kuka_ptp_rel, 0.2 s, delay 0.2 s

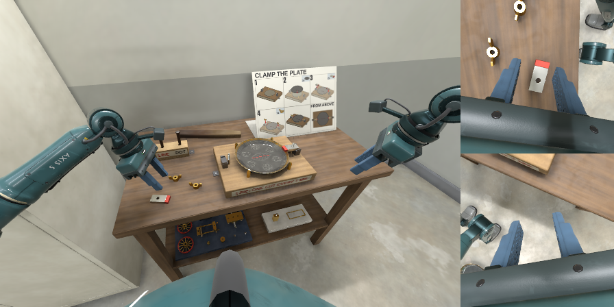R joints 54 75 -42 109 -88 86 -19, 442 -348 157, 23 24 -94, 76 -65 1, 40. L joints 49 48 -42 104 -97 96 -47, 449 208 87, -1 -35 -94, -100 3 0, 42. Torso joints 305. Base. Head 0 41. Camera 113 0 481, 76 0 -66, 0 -100 0

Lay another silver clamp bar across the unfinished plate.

R: PTP_REL {A1 0.03, A2 0.02, A3 0.02, A4 0.10, A5 0.00, A6 0.03, A7 0.08}
L: PTP_REL {A1 -0.05, A2 0.08, A3 0.04, A4 0.06, A5 0.05, A6 -0.05, A7 -0.03}
